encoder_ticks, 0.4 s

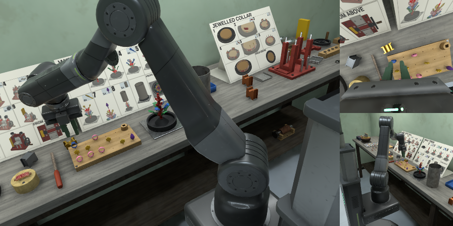R joints -47 39 74 -9 63 61, 517 350 88, 16 -4 -99, -18 -98 1, 19. Torso joints 336. Base. Camera -280 338 584, 76 -35 -54, -47 -88 -10
1514,2487,2887,1943,2765,2741,19,336,0,0,2048

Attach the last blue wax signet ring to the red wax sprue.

1505,2506,2896,1940,2728,2739,19,336,0,0,2048
